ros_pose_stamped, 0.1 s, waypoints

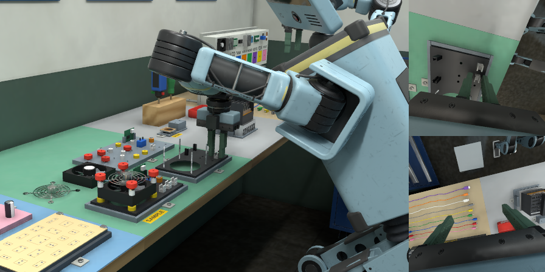R 376 -480 273, 0 0 -100, 0 100 0, 110. L 379 134 34, 0 0 -100, -100 0 0, 21. Base. Camera -185 1335 470, 43 -86 -28, -89 -46 4
right_pose: {position: {x: 0.3760, y: -0.4799, z: 0.2731}, orientation: {x: 0.000, y: 1.000, z: 0.000, w: 0.001}}
right_gripper: {position: 0.1100}
left_pose: {position: {x: 0.3786, y: 0.1344, z: 0.0336}, orientation: {x: -0.708, y: 0.706, z: 0.003, w: 0.000}}
left_gripper: {position: 0.0210}
base: {forward: 0.0000, left: 0.0000, turn_left: 0.000}

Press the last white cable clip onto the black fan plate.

right_pose: {position: {x: 0.3760, y: -0.4800, z: 0.2730}, orientation: {x: 0.000, y: 1.000, z: 0.000, w: 0.001}}
left_pose: {position: {x: 0.3786, y: 0.1344, z: 0.0436}, orientation: {x: -0.706, y: 0.708, z: 0.000, w: 0.002}}
base: {forward: 0.0001, left: -0.0003, turn_left: 0.000}
